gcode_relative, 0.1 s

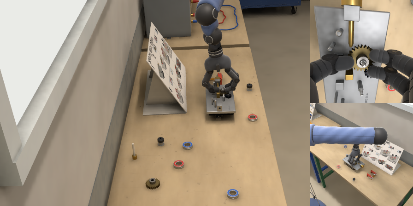R 563 -352 70, -14 1 -99, -98 10 14, 23, tips 0 -23 158, 15 22 160, -15 22 160. Base. Camera 829 1416 1124, 2 -85 -52, -100 3 -8

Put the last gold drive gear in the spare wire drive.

G91 G1 X0.0 Y0.0 Z4.0 A0.0 B0.0 C0.0 S29.2
M100 (thumb) 0.0 -1.0 0.0
